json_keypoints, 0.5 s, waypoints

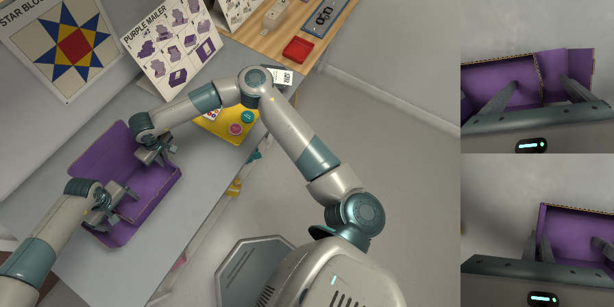R 660 -94 27, 1 0 -100, -6 100 0, 9. L 640 131 25, 0 0 -100, -7 100 0, 120. Base. Camera 249 42 911, 24 -33 -91, -79 -62 1
{"right": {"points": [659.3, -94.7, 146.8, 661.4, -108.7, 26.7, 659.6, -79.9, 26.8]}, "left": {"points": [639.9, 131.1, 145.1, 634.8, 200.7, 25.0, 644.2, 61.3, 25.1]}, "base": [0.0, 0.0, 0.000]}

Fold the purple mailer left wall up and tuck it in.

{"right": {"points": [659.4, -95.4, 143.7, 660.3, -104.8, 23.6, 659.1, -84.8, 23.7]}, "left": {"points": [639.1, 163.6, 239.2, 635.4, 217.9, 111.5, 644.8, 79.6, 128.8]}}
